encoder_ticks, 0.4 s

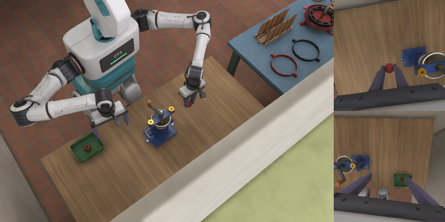R joints 130 55 -107 114 -63 96 72, 379 -243 305, 0 0 -100, -26 -97 0, 128. L joints 105 36 -103 95 -78 86 49, 484 165 188, 0 0 -100, -14 -99 0, 30. Torso joints 339. Base. Camera 942 -531 1546, -32 37 -87, 70 71 4
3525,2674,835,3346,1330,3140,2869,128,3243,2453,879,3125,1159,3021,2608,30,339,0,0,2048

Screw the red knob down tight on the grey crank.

3518,2695,832,3359,1319,3142,2841,128,3317,2335,911,3092,1244,3063,3074,20,339,0,0,2048
